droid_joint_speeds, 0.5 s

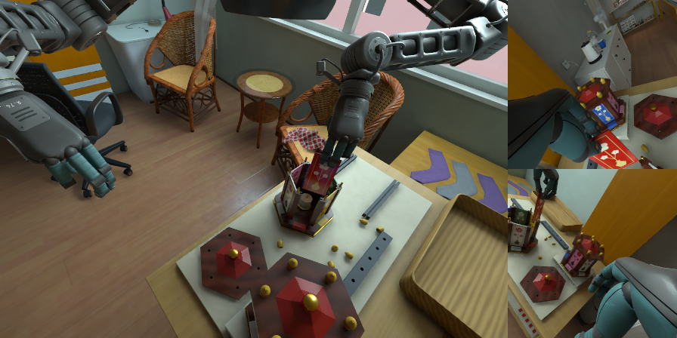R joints 36 49 -22 87 82 -80 -46, 571 -339 1146, 0 0 -100, 50 87 0, 63, tips 15 8 124, 23 86 125, 6 86 126, -10 40 66. L joints 60 53 -86 128 25 -67 68, 456 106 1094, 9 -2 -100, -95 30 -9, 0, tips 14 -39 124, 24 -51 126, 6 -53 124, -10 -42 56. Torso joints 552. Base. Camera 820 -97 1438, -68 7 -73, 3 100 7

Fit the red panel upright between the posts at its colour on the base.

[0.00, 0.00, 0.00, 0.00, 0.00, 0.00, 0.00, 0.35, 0.000, 0.000, 0.000, 0.000, 0.000, 0.000, 0.000, 0.000, 0.000, 0.000, 0.000, 0.000, -0.07, -0.06, -0.01, -0.06, -0.11, -0.07, 0.12, 1.00, 0.000, 0.000, 0.000, 0.001, -0.002, 0.000, 0.000, 0.000, 0.000, 0.000, 0.000, 0.000, 0.000, 0.000, 0.000, 0.000]
